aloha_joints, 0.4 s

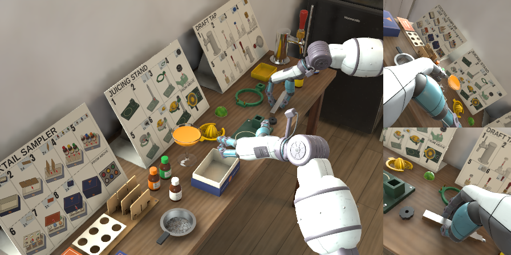R joints 13 59 -9 106 48 -56 34, 614 -468 23, 2 17 -98, 99 -16 -1, 15, tips 22 40 153, 33 74 155, 9 75 154. L joints 35 35 -35 129 18 -66 124, 643 24 241, 41 -84 -35, -80 -52 31, 119, tips 21 14 152, 30 -130 154, 6 -130 154. Torso joints 554. Base. Camera 423 1129 1163, 26 -74 -63, -95 -33 0
[0.616, 0.607, -0.612, 2.253, 0.318, -1.160, 2.157, 1.00, 0.021, 0.014, 0.152, 0.030, -0.130, 0.154, 0.006, -0.130, 0.154, 0.221, 1.032, -0.165, 1.849, 0.835, -0.978, 0.595, 0.12, 0.022, 0.040, 0.153, 0.033, 0.074, 0.155, 0.009, 0.075, 0.154, 0.554, 0.000, 0.000, 0.000]

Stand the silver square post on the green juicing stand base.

[0.615, 0.607, -0.611, 2.253, 0.319, -1.159, 2.157, 1.00, 0.021, 0.013, 0.152, 0.030, -0.130, 0.154, 0.006, -0.130, 0.154, 0.226, 1.046, -0.156, 1.866, 0.847, -0.997, 0.603, 0.00, 0.023, 0.056, 0.148, 0.032, 0.065, 0.152, 0.009, 0.068, 0.151, 0.554, 0.000, 0.000, 0.000]
